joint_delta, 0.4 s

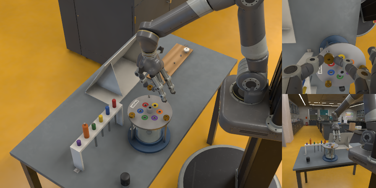R joints 4 8 10 119 -18 65 -166, 477 45 253, -4 1 -100, -90 43 4, 22, tips 0 -24 176, 30 99 175, 0 21 178, -30 95 177. Torso joints 750. Base. Camera 291 1197 1431, 13 -67 -73, -98 -19 0

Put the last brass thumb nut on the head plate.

R498503503503506490498485t500506498i500500500m500491497r500501499 B500500500
